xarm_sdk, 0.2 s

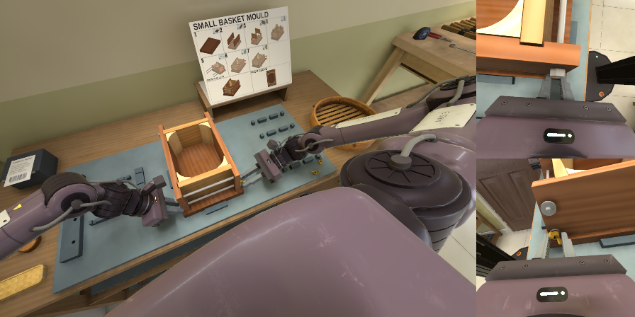R 336 -227 70, 17 89 -41, 97 -22 -8, 23. L 381 6 70, -9 -49 -87, -98 19 0, 16. Base. Head -35 56. Camera 113 -42 639, 46 -32 -83, -57 -82 0
right.set_servo_cartesian([336.2, -227.0, 70.4, -169.5, -65.1, 67.7])
right.set_gripper_position(177)
left.set_servo_cartesian([381.3, 6.1, 69.6, -179.9, -30.0, -100.9])
left.set_gripper_position(125)
base.move(0.0, 0.0, 0.0)
head.move(-34.8, 55.9)

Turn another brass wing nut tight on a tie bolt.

right.set_servo_cartesian([336.0, -227.1, 69.2, -131.2, -51.1, 23.2])
left.set_servo_cartesian([381.2, 6.1, 69.0, -179.9, -30.1, -101.0])
left.set_gripper_position(0)
head.move(-34.7, 55.9)
